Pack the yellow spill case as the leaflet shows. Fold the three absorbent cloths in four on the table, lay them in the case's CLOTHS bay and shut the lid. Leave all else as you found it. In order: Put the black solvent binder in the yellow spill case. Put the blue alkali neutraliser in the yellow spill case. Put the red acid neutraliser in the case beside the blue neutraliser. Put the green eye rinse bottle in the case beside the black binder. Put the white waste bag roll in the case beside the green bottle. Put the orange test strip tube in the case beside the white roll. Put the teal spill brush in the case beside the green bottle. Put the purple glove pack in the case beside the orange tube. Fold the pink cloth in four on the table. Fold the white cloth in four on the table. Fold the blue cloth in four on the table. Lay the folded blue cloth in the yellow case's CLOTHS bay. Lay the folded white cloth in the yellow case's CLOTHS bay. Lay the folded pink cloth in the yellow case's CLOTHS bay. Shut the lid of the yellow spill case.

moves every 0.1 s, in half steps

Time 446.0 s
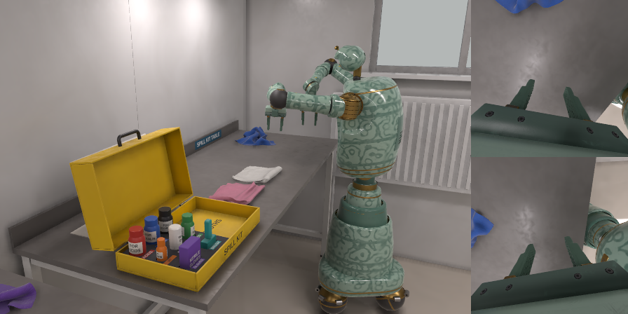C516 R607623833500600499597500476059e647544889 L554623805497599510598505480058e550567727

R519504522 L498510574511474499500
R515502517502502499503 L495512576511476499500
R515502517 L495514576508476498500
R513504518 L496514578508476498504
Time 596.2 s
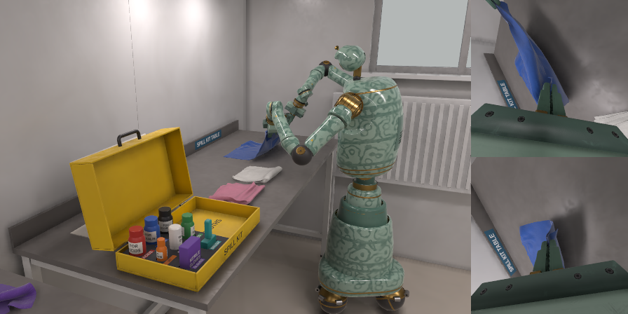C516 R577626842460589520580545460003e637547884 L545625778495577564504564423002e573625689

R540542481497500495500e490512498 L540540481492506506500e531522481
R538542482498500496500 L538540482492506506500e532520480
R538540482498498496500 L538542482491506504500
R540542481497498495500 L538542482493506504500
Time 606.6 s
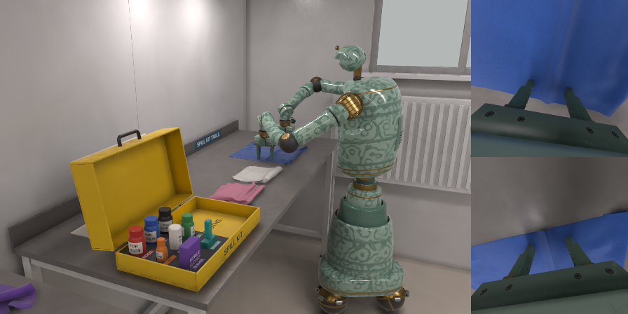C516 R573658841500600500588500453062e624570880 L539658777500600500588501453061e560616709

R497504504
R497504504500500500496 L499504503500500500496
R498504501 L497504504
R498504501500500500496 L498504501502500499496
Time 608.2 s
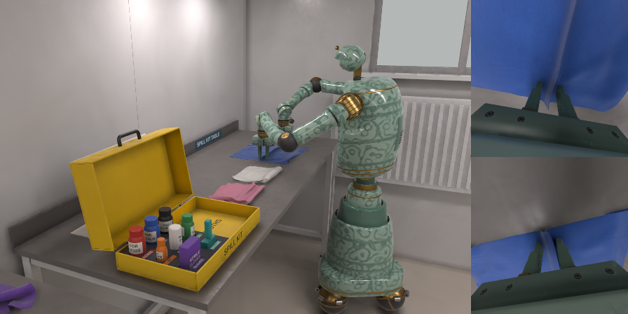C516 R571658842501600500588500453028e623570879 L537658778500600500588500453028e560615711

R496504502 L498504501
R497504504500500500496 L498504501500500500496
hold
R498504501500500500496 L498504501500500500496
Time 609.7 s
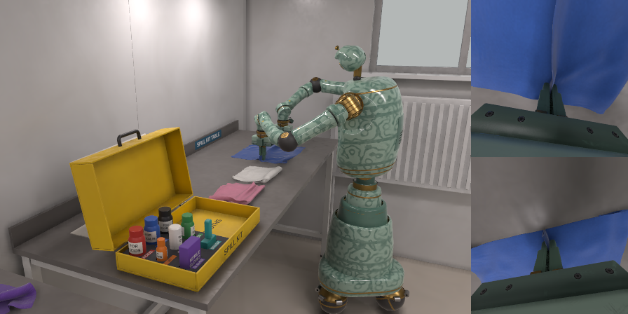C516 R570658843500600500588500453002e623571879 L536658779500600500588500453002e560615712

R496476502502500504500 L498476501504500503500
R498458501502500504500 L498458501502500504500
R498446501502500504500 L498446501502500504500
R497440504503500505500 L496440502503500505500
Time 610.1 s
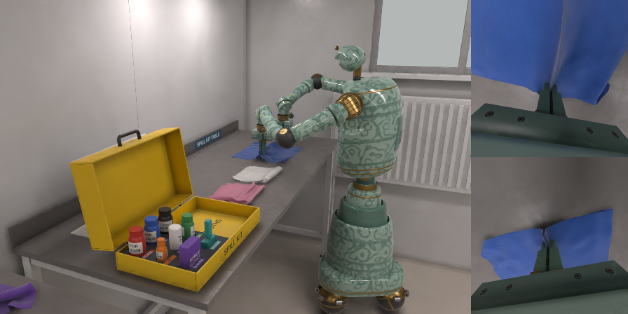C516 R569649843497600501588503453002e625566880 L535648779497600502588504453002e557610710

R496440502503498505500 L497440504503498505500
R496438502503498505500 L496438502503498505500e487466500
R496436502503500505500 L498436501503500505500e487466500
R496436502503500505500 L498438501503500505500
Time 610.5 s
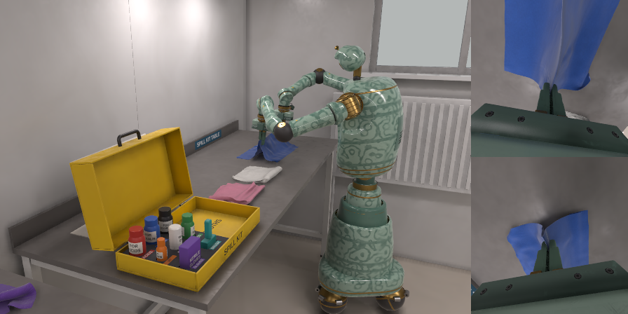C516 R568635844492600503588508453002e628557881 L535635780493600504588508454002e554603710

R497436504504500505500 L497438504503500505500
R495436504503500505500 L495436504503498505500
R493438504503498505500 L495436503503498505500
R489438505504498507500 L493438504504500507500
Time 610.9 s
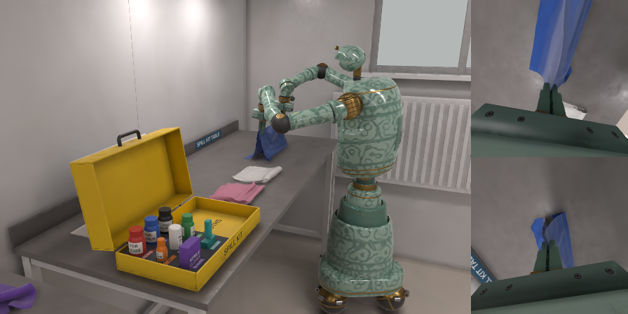C516 R566622845488599505588513454002e631550881 L533622780488599506588513455002e551593710

R486438507504500509500 L490440507504500509500
R483440511507500510500 L485440510507498510500e495472509
R480442514508498512500 L482442513508498512500e496478511
R476444514507498514500 L478444513506498513500e495476513
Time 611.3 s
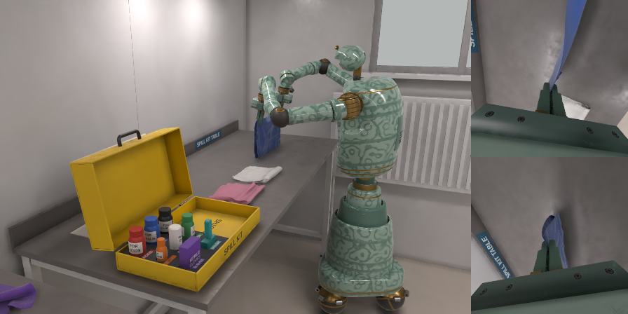C516 R562609847480598510587522456002e634543880 L530609783481598510587522456002e550586711

R473448518507500514500 L476448514506500513500
R468454520507500514500 L471454519507500514500
R463462520506498513500 L465462519507498514500
R455472522507498514500 L457472521507498514500
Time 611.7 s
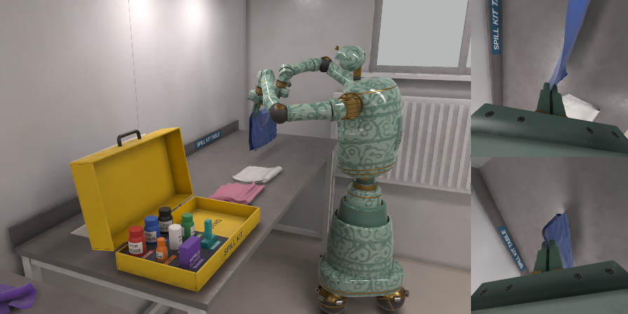C516 R555600852471595514585532458002e634540878 L522600787471595515585532458002e549582715

R450480525508500516500 L451480524508500516500
R444488527508500516500 L446490526509500518500
R444494527508500516500 L444498527508500516500e506536539
R450498525507500514500 L450500525507500514500
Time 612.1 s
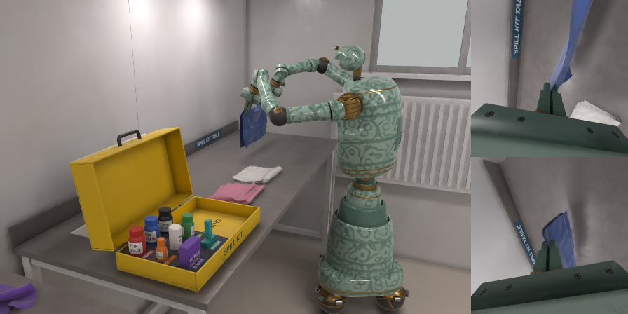C516 R543598858461590519580544460002e631541876 L511598793462590520581543460002e550587723

R460498522506500513500 L459500520504500513500
R469498515505500511500 L469498515503500512500
R478498511504500507500 L478498511504500509500
R489498505 L489500505
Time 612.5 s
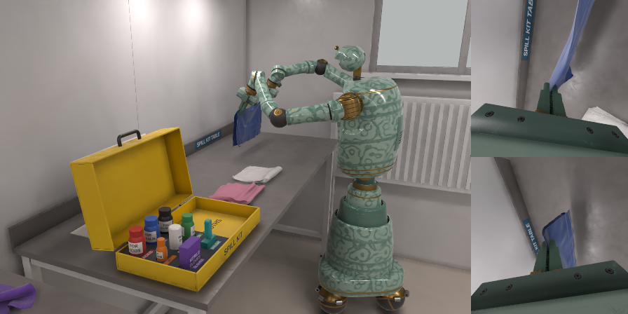C516 R536598861455587522578550462002e628543875 L504598796456587522578550462002e551590727

R496498502 L496500502
hold
hold
hold
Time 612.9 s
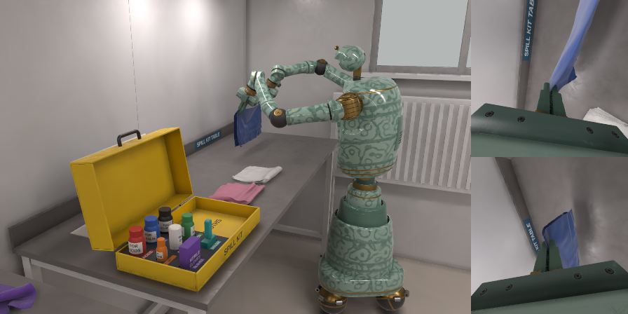C516 R536598861455587522578550462002e628544875 L504598796455587523578550462002e551590727

hold
hold
hold
hold
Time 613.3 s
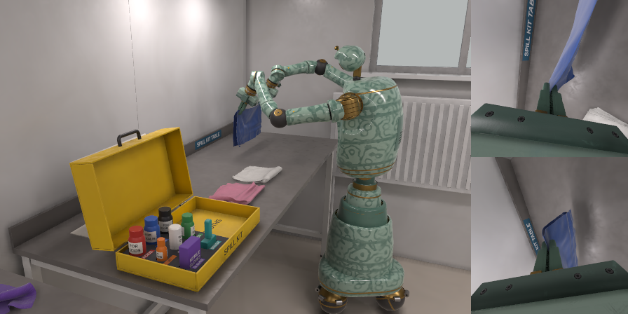C516 R536598861455587522578550462002e628544875 L504598796455587523578550462002e551590727

hold
hold
hold
hold
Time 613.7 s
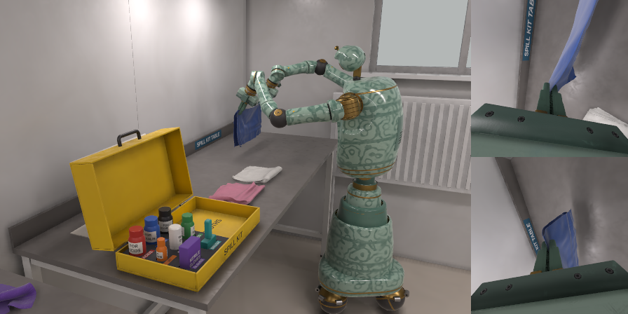C516 R536598861455587522578550462002e628544875 L504598796455587523578550462002e551590727

hold
hold
hold
hold
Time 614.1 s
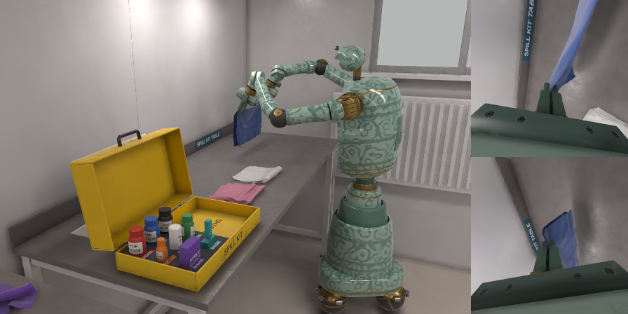C516 R536598861455587522578550462002e628544875 L504598796455587523578550462002e551590727

hold
hold
hold
hold
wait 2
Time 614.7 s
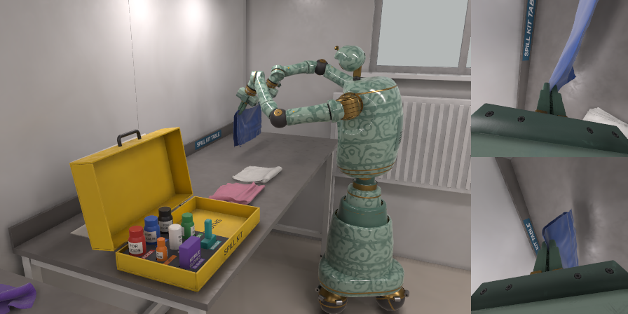C516 R536598861455587522578550462002e628544875 L504598796455587523578550462002e551590727

R498508501 L498508501
R495520504 L495518503
R492530506 L491528504
R489536505501500502500 L489536505
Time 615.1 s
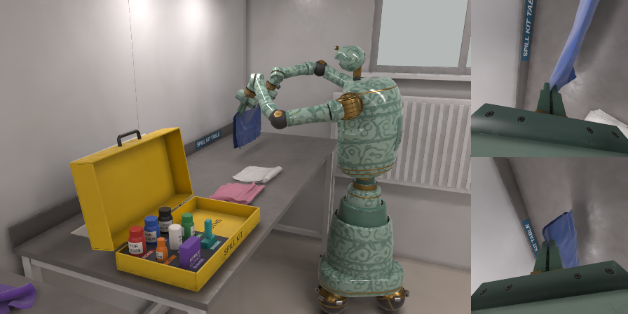C516 R535602862455587522578550462002e627546875 L503601796455587523578550462002e551592728

R491538504 L491540504
R497538504 L496536502
R508532498 L507532496
R518526491500500500500 L518526491
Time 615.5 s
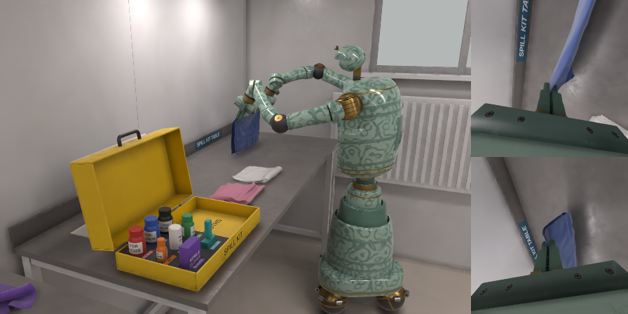C516 R534610862455586522577550462002e626550876 L502610797455587523578550462002e552597727

R531518485499500498500 L531518485499500498500
R538512482 L537512480
R541510480499500498500 L541510480496500497500
R545510478498500496500 L543512479e504514476
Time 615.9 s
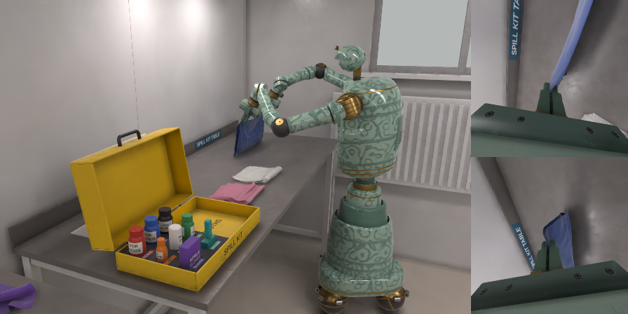C516 R541613859455587522578549462002e629549879 L509613793456587522578549461002e553600721

R545512478 L545512478e506514475
R543514479 L543512479499498498500e504510471
R540516481501502497500 L541516480498500496500e502508472
R540520481 L540520481e505512473
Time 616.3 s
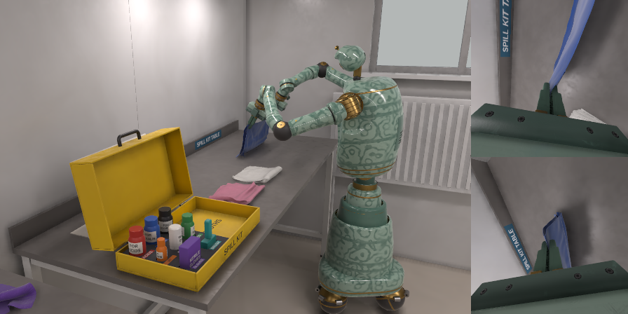C516 R551617854457588521579548461002e632548881 L518616789457588521579548461002e554603715

R538524482499500498500 L537524480499500498500
R536526482 L536526482
R536530482 L536530482
R534530483e504500505 L534530483
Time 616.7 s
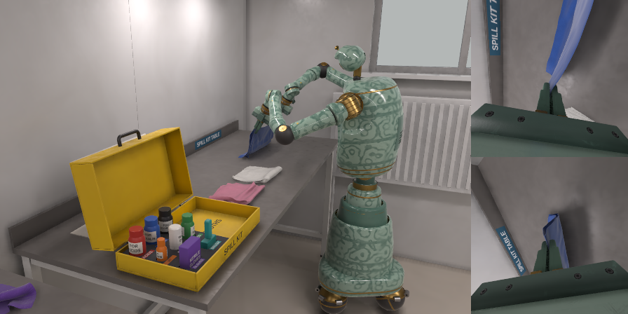C516 R558623850458588521579547461002e633549883 L526622785458588521579547461002e556607709

R534528483 L531530482
R534528483 L534530483
R534530483 L534530483
R534530483 L534530483
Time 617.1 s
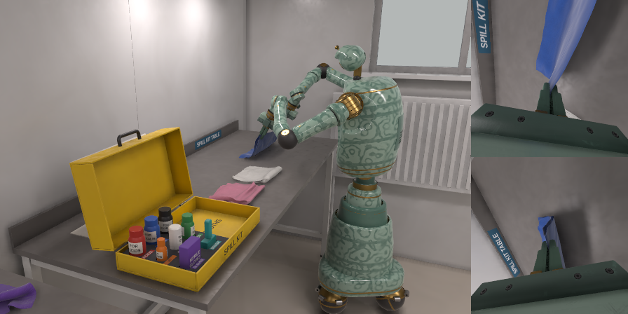C516 R566629847458588521579547461002e634550883 L533629781458588521579547461002e559610704

R534530483 L534530483
R536532482 L534530483
R534530483 L534530483e515522481
R532528484 L534530483e515524481
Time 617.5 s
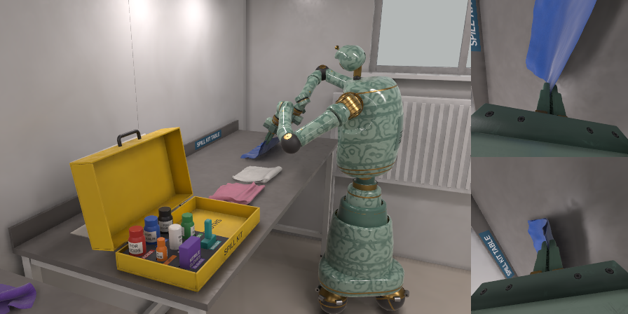C516 R573636843458588521579547461002e633553884 L541636778458588521579547461002e562614699

R534530483 L534530483e515520481
R534530483 L534530483e517516480
R534530483 L533530482e519516480
R536530482 L534530483
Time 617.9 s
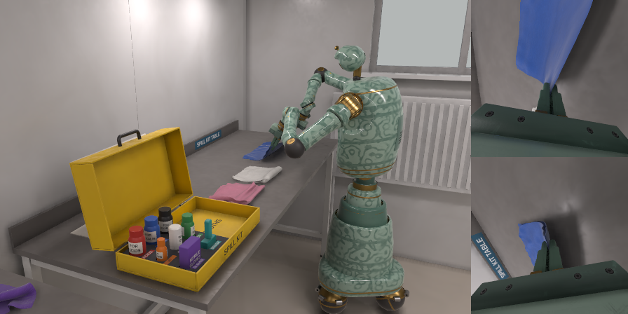C516 R580642840458588521579547461002e631557884 L548642774458588521579547461002e566618695

R536530482 L536530482
R534528483 L536528482
R536528482 L536528482
R536528482 L536528482
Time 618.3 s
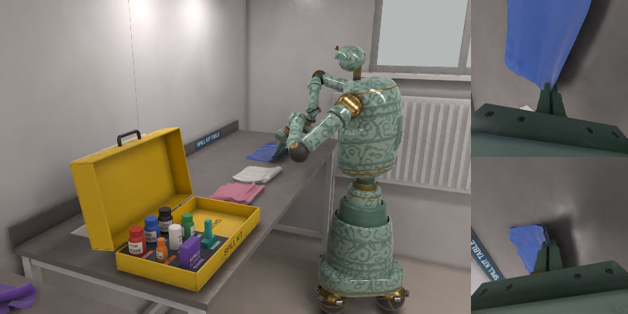C516 R588649836458588521579547461002e628561882 L556649771458588521579547461002e570622690

R531524485 L530524483
R527520487 L526522485498500501500
R520514490 L520516490
R514510493 L513510496
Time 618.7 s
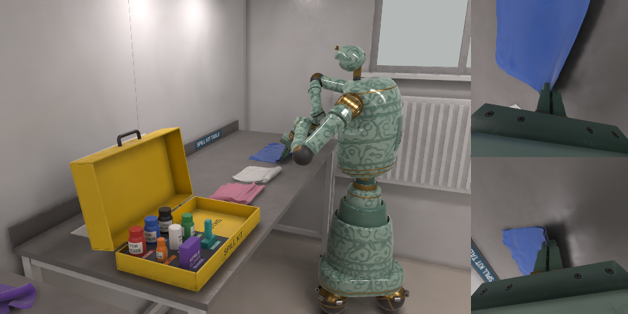C516 R593653833458588521579547461002e626564881 L561653768458588521579547461002e573624687

R509506496 L508504498
L504502498
L502500499
hold
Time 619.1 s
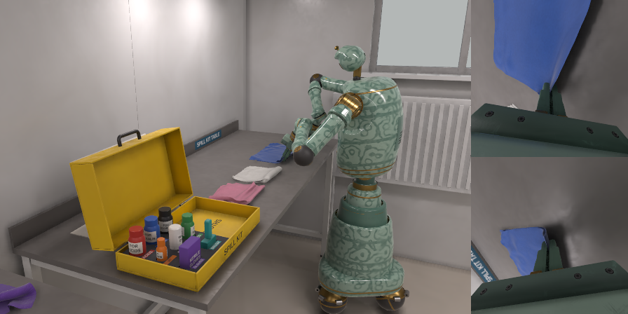C516 R594654833458588521579547461002e625565880 L562654767458588521579547461002e574624687

hold
hold
R500498500500500500522 L500498500500500500522
hold
hold
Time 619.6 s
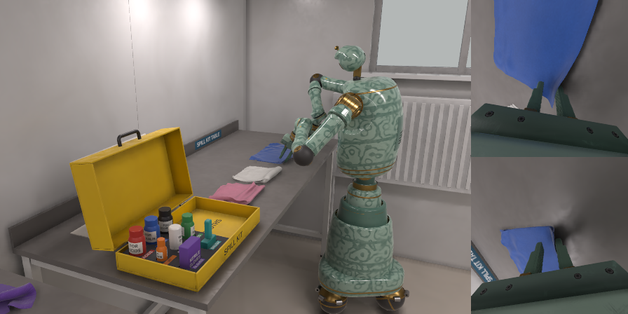C516 R594654833458588521579547461024e625565880 L562654767458588521579547461024e574624687

hold
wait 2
R504496498498500496500 L504494498498500496500
R507490496496500493500 L507488496496500493500
R511482495494500487500 L513482494494500487500
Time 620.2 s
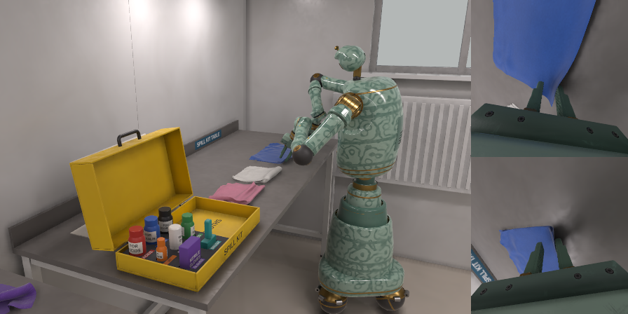C516 R595653832460590520580545460024e626564881 L563653767460590520580544460024e573623687

R514478493492500484500 L514478493492500484500
R514476493491500482500e518478509 L514476493491500482500
R514476493492500484500e515478508 L514478493492500484500
R512482492492500488500e512486507 L513482494494500487500
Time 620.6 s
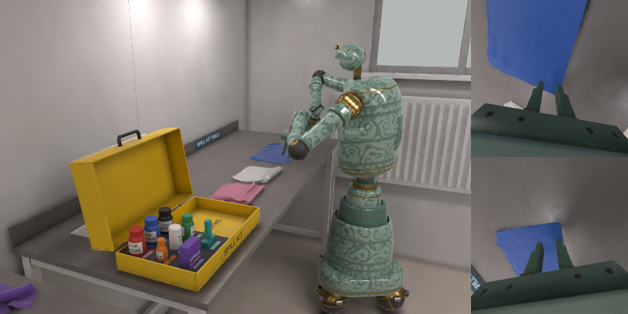C516 R598648831471595515585532458024e629560883 L566648765471595514585532458024e567618690

R509490496496500491500 L506490495496500491500
L501492497
R502498499 L502498499499498498500
hold
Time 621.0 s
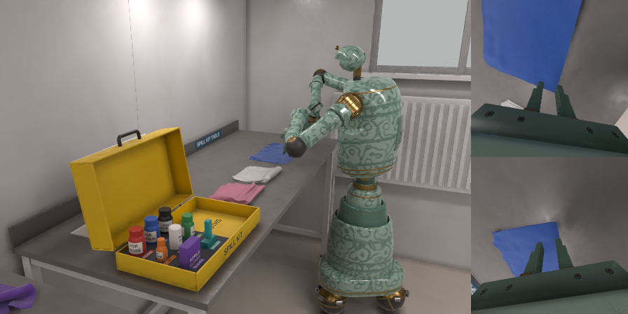C516 R599647830475596513586528457024e630559884 L567647765475596512586528458024e565615690

hold
hold
hold
R495492503498494496504 L501492502501496497504
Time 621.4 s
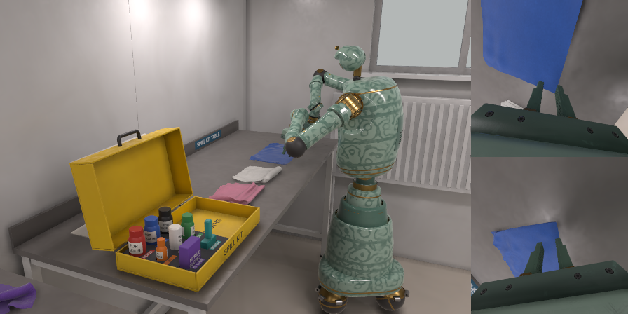C516 R599647830475596512586528458024e630559884 L567647765475596512587527458024e565615691

R487484506499488494510 L502484504499488494509
R480478510499484489500 L502478508499482489500
R477474511498480487505 L501474511500478487506
R473470513498478487500 L502470513500476487500e476468523
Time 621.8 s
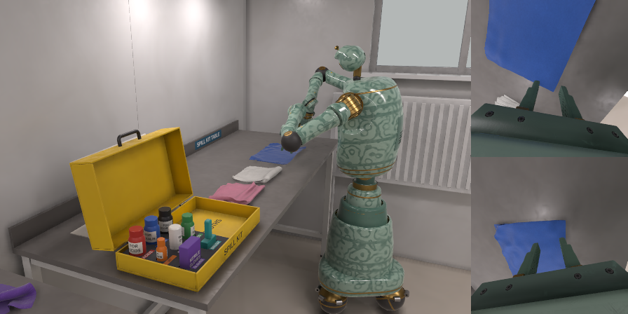C516 R594642832482598508593520469039e633555885 L567642767482598509594520471039e561610694

R472470511498476487506 L503468512500474487506e478468524
R469472510497476486500 L504470513499474485500
R467476510497474486505 L503476516499474485505
R463480507499472489500 L505482520499472489500
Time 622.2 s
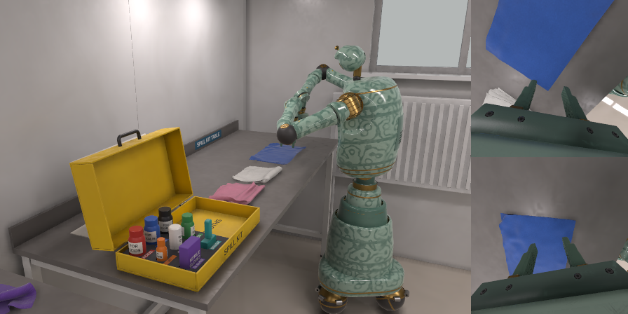C516 R587637835491599504599510487050e634552884 L567637770491599505599510490050e556603699

R461484506499472494504 L506486522499470494504
R458492505500472496500 L509492522500470496500
R454496502500470496505 L511494523500470496505
R454496502501470497500 L510496524500470496500
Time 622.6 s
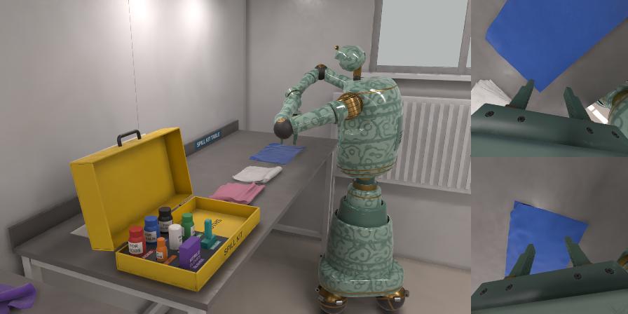C516 R577635836494600502599506509059e630552881 L569635775494600503599506513059e553597705

R454496502499470498505 L510496526500470496505e493492532
R454498502498470496500 L511498528500472496500
R454498502500470496505 L510498526500472496505
R454498502500470496500 L510498526500470496500
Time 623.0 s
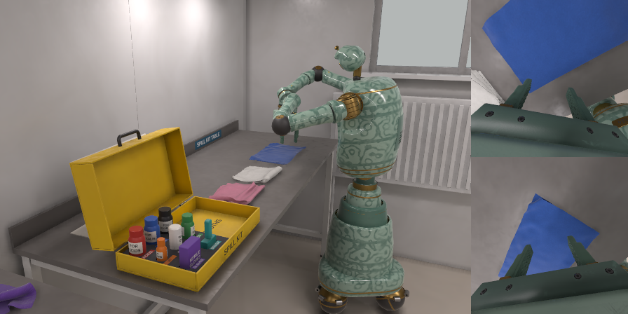C516 R567635836497600501595502531069e624553876 L571635781497600501594503535069e552595712

R455498500499470498505 L512496525501470497505
R458498496499470498500 L512498525501472497500
R459498493501470497500 L510500526500472496500
R463502487501470497500 L510502524500470496500e500498527
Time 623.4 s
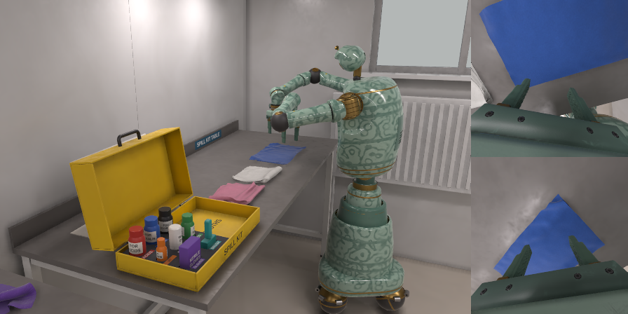C516 R558635835500600500585500552074e619556870 L573635787499600500584501555074e551592718

R465504479500470500504 L511502523501472497504e502500526
R469506473500470500500 L511506523500472500500e501500524
R472506469500470500500 L512506525501472502500
R474508466501470502500 L512508525501472502500
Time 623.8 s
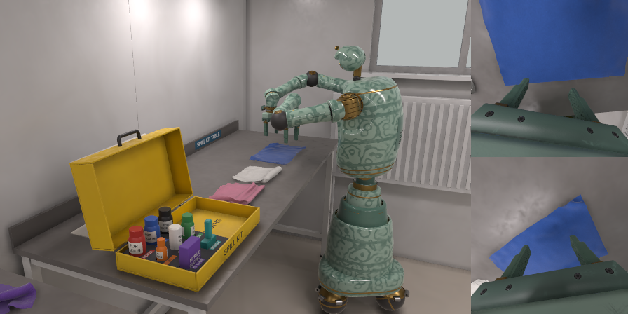C516 R551636830501600500571500570078e613559862 L576636792499600500570500571078e551592724

R474508464501472502504 L510508524500472500504
R474510461500470500500 L511508523502472499500
R475508463500470500500 L511508522503474501500
R478506468499474503500 L510508520500476500500
